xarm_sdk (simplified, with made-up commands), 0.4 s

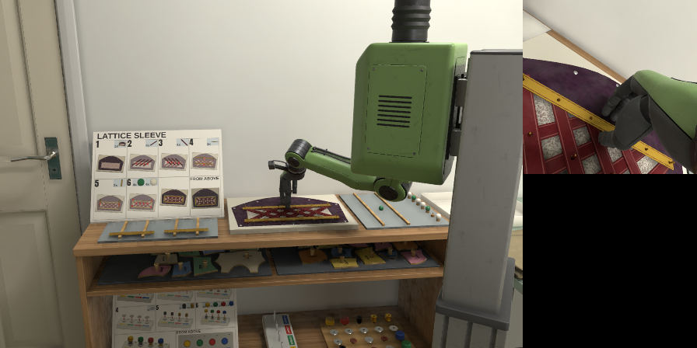R 497 -421 41, 4 -1 -100, 57 -82 3, 24, tips 13 26 124, 24 65 126, 6 66 126, -10 40 63. Base. Camera -144 880 548, 47 -84 -27, -87 -49 0
arm.set_servo_cartesian([496.5, -421.0, 40.6, 178.3, -1.4, 34.7])
arm.set_gripper_position(214)
arm.move_thumb(13.3, 26.2, 124.4)
arm.move_index(23.6, 65.1, 125.8)
arm.move_middle(6.1, 65.6, 125.5)
arm.move_ring(-10.0, 40.4, 62.8)
base.move(0.0, 0.0, 0.0)

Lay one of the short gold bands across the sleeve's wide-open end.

arm.set_servo_cartesian([496.6, -420.3, 53.4, 178.2, -1.2, 34.0])
arm.set_gripper_position(218)
arm.move_thumb(14.2, 26.8, 124.4)
arm.move_index(23.6, 66.2, 125.8)
arm.move_middle(6.1, 66.1, 125.5)
arm.move_ring(-10.0, 40.4, 64.4)
